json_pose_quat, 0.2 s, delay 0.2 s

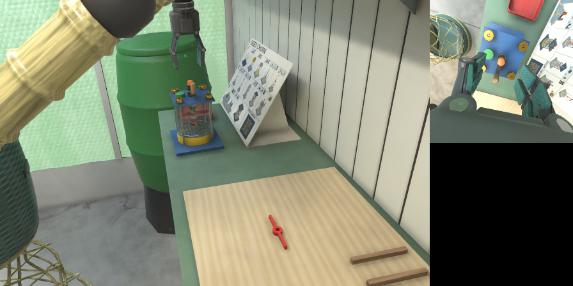R 702 131 282, 0 0 -100, 99 -11 0, 64. Base. Camera 445 -900 555, 26 84 -47, 94 -33 -6
{"arm": {"position": [0.702, 0.131, 0.282], "rotation": [0.003, -0.744, -0.669, 0.000], "gripper": 0.064}, "base": [0.000, 0.000, 0.000]}

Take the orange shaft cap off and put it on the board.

{"arm": {"position": [0.701, 0.131, 0.276], "rotation": [0.002, -0.744, -0.668, 0.000], "gripper": 0.035}}
